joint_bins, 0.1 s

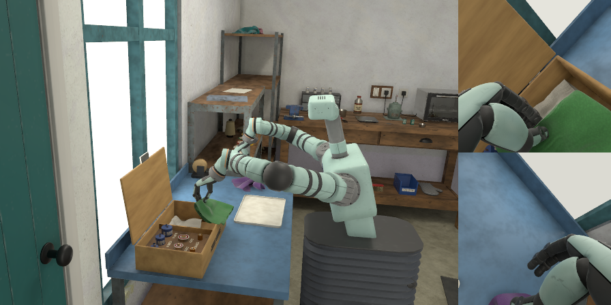R joints 81 79 -40 114 116 -112 89, 529 -261 153, -21 0 -98, 98 0 -21, 39, tips 13 14 104, 18 65 105, 4 65 106. L joints 118 74 -92 106 96 -75 86, 611 203 144, -1 0 -100, -100 0 1, 0, tips 13 -36 103, 16 -48 105, 4 -47 104. Torso joints 130. Base. Camera 291 1589 758, 16 -95 -28, -98 -17 3

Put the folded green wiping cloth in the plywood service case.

128 128 128 128 128 128 128 124 128 128 128 128 128 128 128 128 128 126 126 128 124 127 130 126 0 128 128 128 128 128 128 128 128 128 128 128 128 128
